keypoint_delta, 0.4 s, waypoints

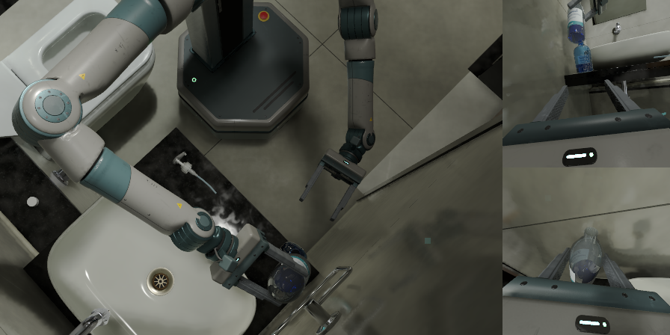R 92 1123 -51, 76 48 -43, -62 35 -70, 77. L 204 1428 151, -54 -21 -82, -84 0 55, 90. Camera 2257, 1 98 18, 100 -1 0

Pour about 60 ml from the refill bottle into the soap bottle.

R521523542506448490534495533 L500500500
